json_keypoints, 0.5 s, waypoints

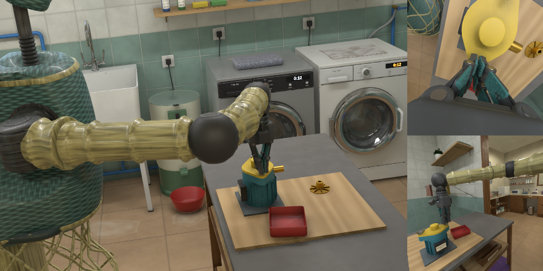R 683 83 175, 0 0 -100, 96 28 0, 3. Camera 630 -1586 934, -7 93 -36, 100 4 -9
{"arm": {"points": [682.7, 83.0, 294.6, 671.8, 79.8, 174.6, 694.3, 86.2, 174.7]}}

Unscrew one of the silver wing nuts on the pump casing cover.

{"arm": {"points": [683.1, 83.8, 295.5, 680.6, 74.3, 175.5, 686.1, 93.6, 175.5]}}
